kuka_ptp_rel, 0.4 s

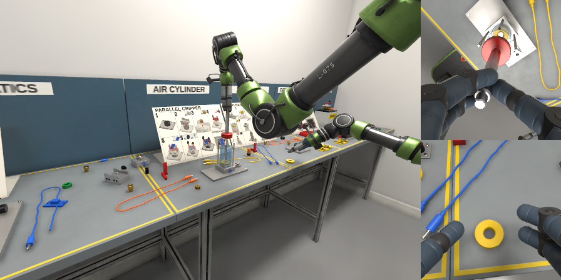R joints 0 -21 122 38 -62 64, 500 -179 82, 76 -12 -64, -3 -99 15, 50, tips 0 -34 146, 12 32 147, -12 33 146. L joints 0 37 102 28 -113 154, 613 181 293, -14 3 -99, 71 -70 -12, 0, tips 0 8 144, 12 -2 145, -12 -13 147. Torso joints 645. Base. Camera -2 681 388, 79 -54 -29, -55 -83 3

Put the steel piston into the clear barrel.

R: GRIP(50.2)
L: PTP_REL {A1 -0.22, A2 -4.46, A3 -1.38, A4 -1.65, A5 5.25, A6 -3.00}
L: SET_thumb({thumb_x 0.0, thumb_y 1.0, thumb_z 1.3})
L: SET_index({index_x 0.0, index_y -1.1, index_z 0.7})
L: SET_middle({middle_x 0.0, middle_y 1.0, middle_z -1.0})
